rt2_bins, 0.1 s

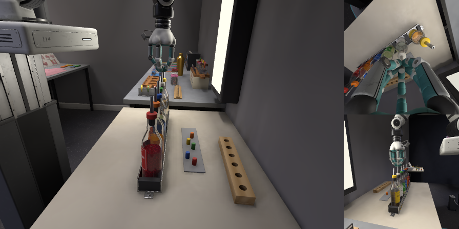R 437 221 282, 0 0 -100, 98 21 0, 10, tips 0 -13 146, 12 -4 145, 8 11 146, -8 10 146, -12 -4 146. Base. Camera 625 -525 401, -17 91 -39, 98 20 4

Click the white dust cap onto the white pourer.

0 128 128 126 128 128 128 255 128 128 128 128 128 128 128 128 128 128 128 128 128 128 128 128 128 128
